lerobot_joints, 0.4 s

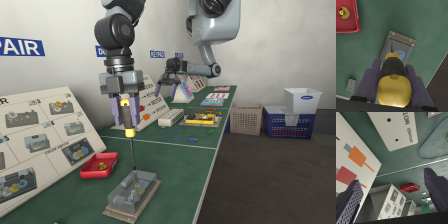R joints -24 4 -33 128 -18 -70 -7, 291 50 160, 35 51 -79, -82 58 0, 94. L joints -51 137 -20 91 -9 27 -156, 399 597 190, -1 -1 -100, -96 27 0, 36. Torso joints 512. Base. Camera 309 1042 320, -3 -97 -25, -100 5 -7
{"right_j1.pos": -24.3, "right_j2.pos": 3.9, "right_j3.pos": -33.0, "right_j4.pos": 128.2, "right_j5.pos": -17.7, "right_j6.pos": -69.9, "right_j7.pos": -7.4, "right_grip.pos": 100, "left_j1.pos": -50.8, "left_j2.pos": 137.3, "left_j3.pos": -20.1, "left_j4.pos": 91.2, "left_j5.pos": -8.5, "left_j6.pos": 27.2, "left_j7.pos": -155.5, "left_grip.pos": 38, "t1.pos": 512.4, "forward.pos": 0.0, "left.pos": 0.0, "turn_left.pos": 0.0}

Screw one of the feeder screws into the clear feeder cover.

{"right_j1.pos": -24.3, "right_j2.pos": 3.9, "right_j3.pos": -33.0, "right_j4.pos": 128.4, "right_j5.pos": -17.8, "right_j6.pos": -70.0, "right_j7.pos": -7.4, "right_grip.pos": 100, "left_j1.pos": -49.7, "left_j2.pos": 138.9, "left_j3.pos": -21.9, "left_j4.pos": 92.7, "left_j5.pos": -7.4, "left_j6.pos": 26.3, "left_j7.pos": -159.7, "left_grip.pos": 0, "t1.pos": 511.8, "forward.pos": 0.1, "left.pos": -0.1, "turn_left.pos": 0.0}
